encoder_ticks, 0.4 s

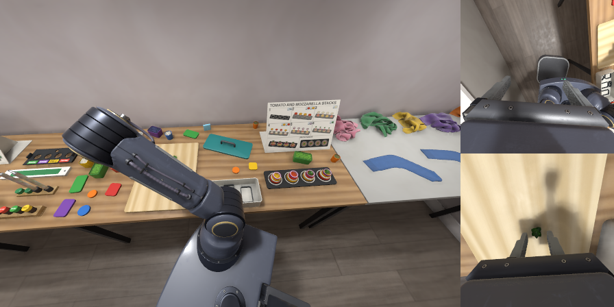R joints -21 50 -50 109 32 32 27, 424 -296 815, 0 0 -100, -93 -36 0, 40. L joints 68 -14 66 81 -8 103 -5, 335 271 1249, 0 0 -100, 0 -100 0, 110. Torso joints 517. Base. Head -70 52. Camera -2 -71 1524, 21 -58 -79, -94 -34 0
1804,2616,1482,3293,2418,2407,2359,40,2822,1894,2794,2974,1958,3221,1992,110,517,0,0,2048,1250,2639

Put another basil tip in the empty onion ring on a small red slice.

1818,2632,1499,3289,2427,2393,2355,36,2822,1894,2794,2974,1958,3221,1992,110,517,0,0,2048,1251,2638
